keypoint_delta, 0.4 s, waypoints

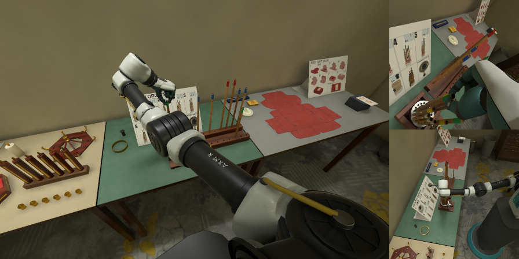R -126 420 616, 2 100 1, 83 -2 56, 1, tips 16 35 124, 16 56 125, 7 45 63, -10 43 56, -22 42 51. Base. Head -32 44. Camera 762, 0 70 72, 100 0 0

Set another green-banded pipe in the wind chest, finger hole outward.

R498504500504500503496500497t500508498i501493498m500500500r500500500l501499500 B499501500
